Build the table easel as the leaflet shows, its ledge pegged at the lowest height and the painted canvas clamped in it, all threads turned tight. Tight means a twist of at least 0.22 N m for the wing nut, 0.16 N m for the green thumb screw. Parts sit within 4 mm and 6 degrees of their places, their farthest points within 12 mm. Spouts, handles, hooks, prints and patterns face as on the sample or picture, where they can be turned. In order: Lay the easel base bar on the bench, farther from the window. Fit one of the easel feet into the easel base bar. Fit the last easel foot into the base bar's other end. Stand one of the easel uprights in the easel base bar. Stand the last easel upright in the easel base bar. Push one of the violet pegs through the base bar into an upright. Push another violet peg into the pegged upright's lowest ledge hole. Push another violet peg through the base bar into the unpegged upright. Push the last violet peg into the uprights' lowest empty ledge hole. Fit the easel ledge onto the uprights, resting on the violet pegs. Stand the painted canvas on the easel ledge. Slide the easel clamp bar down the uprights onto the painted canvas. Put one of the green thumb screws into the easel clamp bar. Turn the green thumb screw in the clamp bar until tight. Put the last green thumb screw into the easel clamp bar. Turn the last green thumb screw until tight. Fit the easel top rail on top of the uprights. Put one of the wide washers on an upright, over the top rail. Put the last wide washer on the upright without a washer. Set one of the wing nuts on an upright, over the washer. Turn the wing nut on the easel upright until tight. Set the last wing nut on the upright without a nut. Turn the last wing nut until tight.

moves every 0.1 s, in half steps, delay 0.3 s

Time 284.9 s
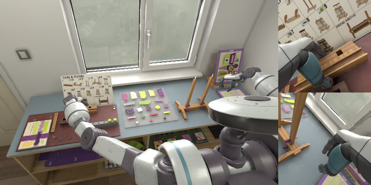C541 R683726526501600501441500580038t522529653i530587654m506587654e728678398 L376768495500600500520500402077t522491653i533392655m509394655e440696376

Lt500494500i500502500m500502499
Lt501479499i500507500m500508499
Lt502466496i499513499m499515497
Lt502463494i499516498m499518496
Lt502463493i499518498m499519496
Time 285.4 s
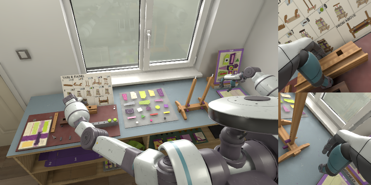C541 R683726526501600501441500580038t522529653i530587654m506587654e728678398 L376768495500600500520500402072t522489653i533397655m509397654e440696376

hold
Li499518498
Lm500520496
hold
hold
L500498500
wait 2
L500480500
L500462500
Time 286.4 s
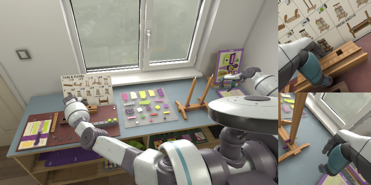C541 R683726526501600501441500580038t522529653i530587654m506587654e728678398 L376768495500600500520500402070t522487653i534397655m510397654e440696376

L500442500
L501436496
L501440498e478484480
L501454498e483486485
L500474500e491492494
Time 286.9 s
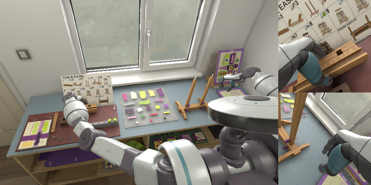C541 R683726526501600501441500580038t522529653i530587654m506587654e728678398 L376760495500600500520500402070t522487653i534397655m510397654e437695373

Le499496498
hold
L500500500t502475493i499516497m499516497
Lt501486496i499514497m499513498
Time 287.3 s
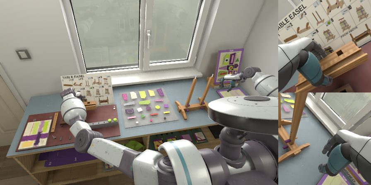C541 R683726526501600501441500580038t522529653i530587654m506587654e728678398 L376753495500600500520500402062t522483653i534400654m510400654e435693371

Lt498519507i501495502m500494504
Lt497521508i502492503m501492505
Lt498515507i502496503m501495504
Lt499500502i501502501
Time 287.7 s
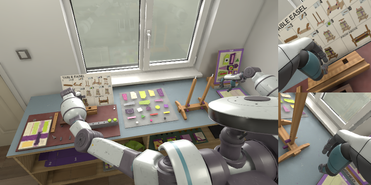C541 R683726526501600501441500580038t522529653i530587654m506587654e728678398 L376753495500600500520500402001t524445645i532423651m508424650e435693371

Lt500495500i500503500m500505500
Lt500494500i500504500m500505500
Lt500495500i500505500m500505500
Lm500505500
